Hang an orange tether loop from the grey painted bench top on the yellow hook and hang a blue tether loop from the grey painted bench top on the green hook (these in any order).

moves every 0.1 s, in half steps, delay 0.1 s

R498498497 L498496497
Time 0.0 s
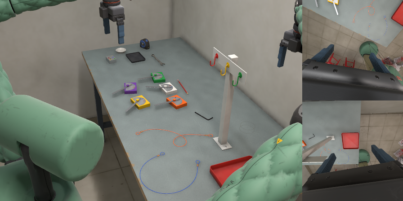C532 R615634498500600500551500414110e577600378 L464627563500600500551500414110e347593517

R483506497500498500500
R458518499500492500500 L499496496
R431532500500486500500
R411544504500482500500
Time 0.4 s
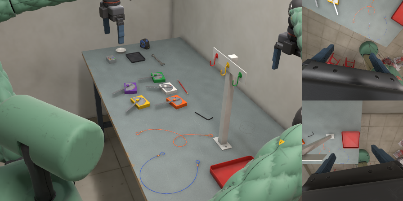C532 R610637499500600500554500416110e578600376 L464627563500600500551500414110e347594517

R401552506500480500500e502508503
R401556506501480502500e502510511
R403558506501480502500e503514515
R403564506501480502500
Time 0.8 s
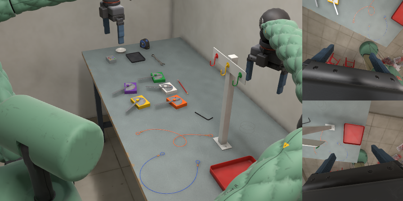C532 R589649500500600500565500424110e579599373 L463627562500600500551500414110e347593517

R407564509500480500500
R411566511500480500460
R411572511501480502460e498528540
R417572512501482502460
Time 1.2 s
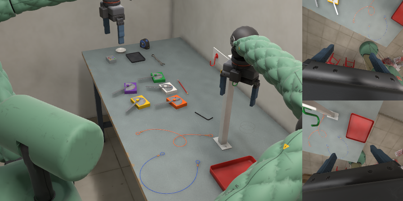C532 R570663503501600500576499435093e580602376 L464627562500600500551500414110e347593517

R420578513500480500460
R423582515500480500460
R431588515501480502500e496544555
R436592516501480502500e495546554
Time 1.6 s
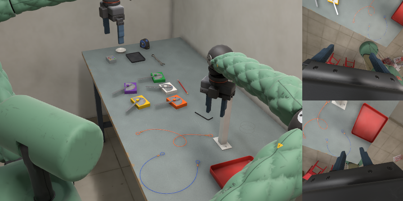C532 R554681507500600500584500446032e579607382 L463627563500600500551500414110e347593517

R444596518500480500500e494552557
R453598519500480500500e494560559
R461604521500480500500e495566558
R473604520502480499500e498572554
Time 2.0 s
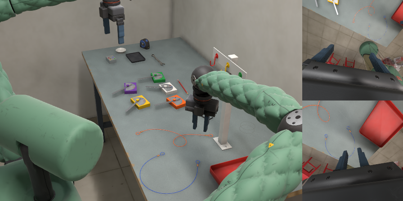C532 R544699511500600500590500457030e579616392 L464627562500600500551500414110e347593517

R484604520503480501500e498574552
R496610519501480502500e499582549
R509608521500480500500e498582544
R518608519500480500500e499588542
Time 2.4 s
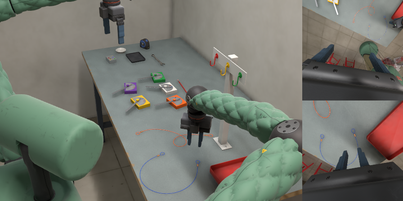C532 R540725516500600500596500473030e579629400 L464627562500600500551500414110e347593517

R524590515502484499500e499576532
R525570510502488499500e500562522
R517542503502492499500
R507516500
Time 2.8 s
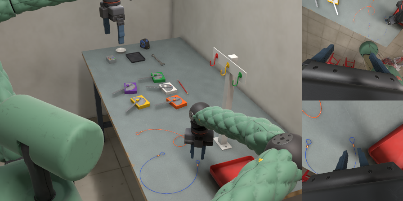C532 R545744520500600500599500484030e580643405 L464627563500600500551500414110e347593516

hold
hold
hold
hold
hold
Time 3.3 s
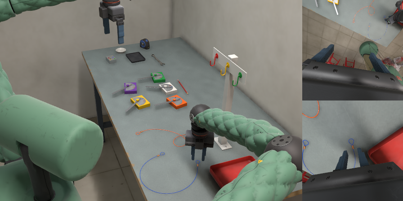C532 R546745520500600500599500484030e580644406 L463627562500600500551500414110e347593516

R499494496
hold
R499494496
hold
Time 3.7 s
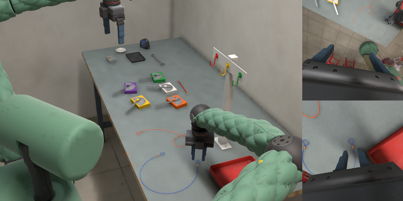C532 R546744520500600500599500484030e580644405 L464627562500600500551500414110e347593516

hold
R501512497500498500500
R502528499
R499534498500498500500
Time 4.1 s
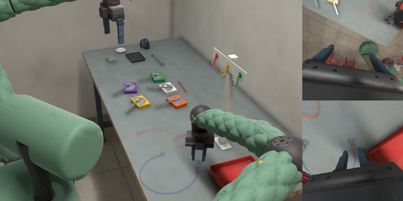C532 R546746520500600500599500485030e580645405 L463627562500600500551500414110e347593516

R499528498
R501520497
R501516497
R499510498
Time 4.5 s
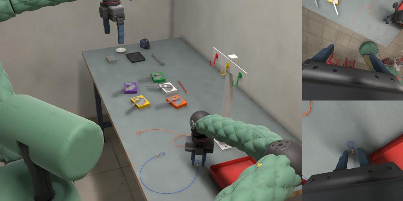C532 R546752520500600500599500486030e580649407 L464627563500600500551500414110e347593516

R499506498
hold
hold
R499498496500500500470
hold
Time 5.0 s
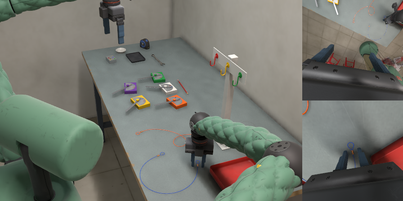C532 R546754520500600500599500486030e580650407 L463627562500600500551500414110e347593516

hold
hold
hold
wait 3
R495478496
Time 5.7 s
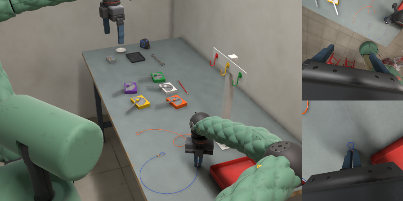C532 R546754520500600500599500486005e580650407 L464627562500600500551500414110e347593517

R487454494e492482506
R480422492500504500500e489460502
R477404491500510500500e489452498
R479392494500512500500e488450496
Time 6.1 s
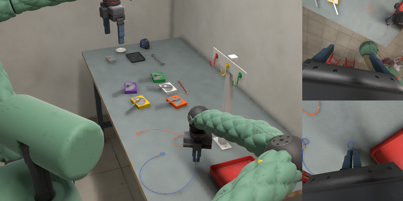C532 R543743519500600500599500484005e580644406 L464627563500600500551500414110e347593516

R479390497500512500500e486452497
R483388499500512500500e484452498
R487388499500512500500e483452497
R490388499500512500500e482454498
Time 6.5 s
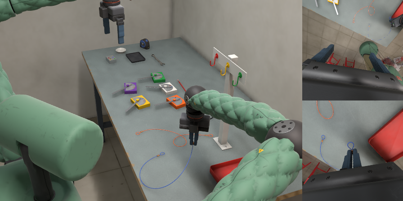C532 R539721519500600500597500475005e578631403 L464627562500600500551500414110e347593516

R491386501500512500500e480456499
R495386503500512500500e478458503
R501390504498510501500e478462503
R506390508501510502500e477466505
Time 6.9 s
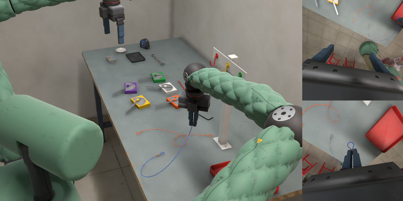C532 R538697520501600500594500467005e574619400 L463627562500600500551500414110e347593517

R512388511500512500500e474468508
R518390512500512500500e472472512
R524392515500512500500e471474514
R537398519500512500500e471482522
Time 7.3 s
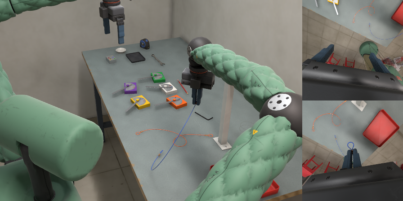C532 R541675523500600500591500459005e570610399 L464627563500600500551500414110e347593517

R546406522500512500500e470490527
R564420527500512500500
R573438531502512499500
R571464527502510499500
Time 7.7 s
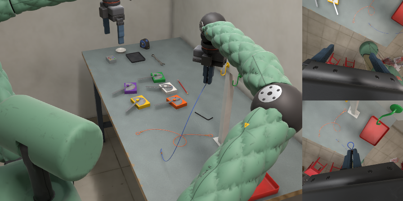C532 R552657529499600500587501451005e565605401 L463627562500600500551500414110e347593517

R557482520501506497500
R533492510
hold
R497498495500500500500
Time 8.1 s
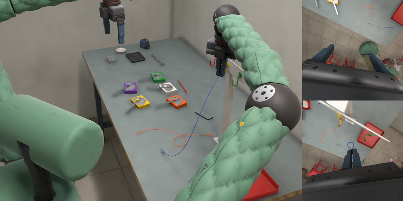C532 R563654533500600500585500448005e563608405 L464627563500600500551500414110e347593516

hold
hold
R501498497
R502498496
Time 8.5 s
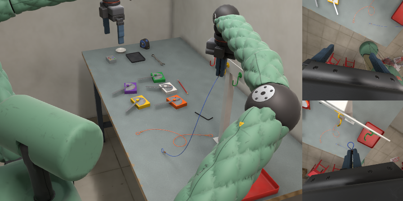C532 R562654533500600500585500448005e563608405 L463627562500600500551500414110e347593516

R511496488
R523496477
R532496472e508506497
R533496473
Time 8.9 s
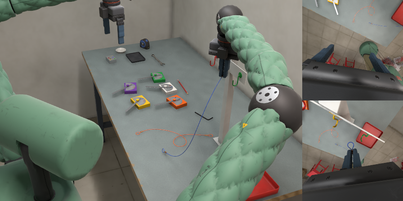C532 R566654530500600500585500448005e565608403 L463627563500600500551500414110e347593516

R526498478
R521504481
R513510487
R506512491
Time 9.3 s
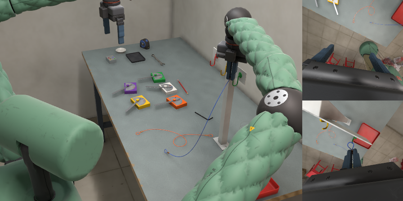C532 R571654527500600500585500448005e568607399 L464627562500600500551500414110e347593517

R501514494
R499514496
R499516496
R499520496
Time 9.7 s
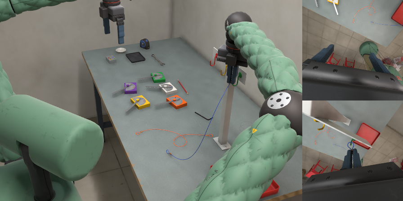C532 R572658526500600500585500448005e570609398 L464627563500600500551500414110e347593517

R501522497
R501522497
R501512497
hold
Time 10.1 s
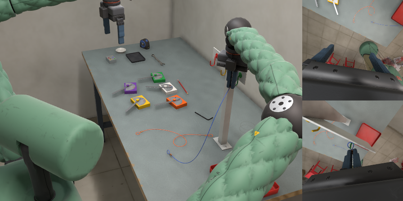C532 R572663526500600500585500448005e571611398 L464627563500600500551500414110e347593517

hold
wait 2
R499496496500500500525
hold
hold
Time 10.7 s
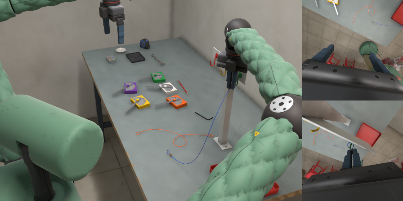C532 R572663526500600500585500448005e571611398 L464627562500600500551500414110e347593517

hold
hold
hold
hold
